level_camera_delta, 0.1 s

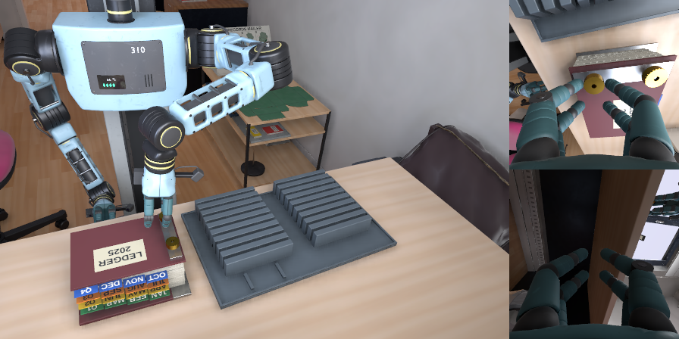R -386 816 772, 38 -13 -91, 8 -98 18, 16, tips 19 -16 131, 19 17 131, -19 16 131, -19 -16 131. L -182 579 602, -13 99 -3, 24 0 -97, 29, tips 19 22 131, 19 -22 131, -19 -22 131, -19 21 131. Base. Camera 1438, 4 59 81, 100 -6 0

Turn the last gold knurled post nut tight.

R500500500500500500501t500500500i500500500m500500500r500500500 L506500491499428500501t500500500i500500500m500501500r500500500 B500500500
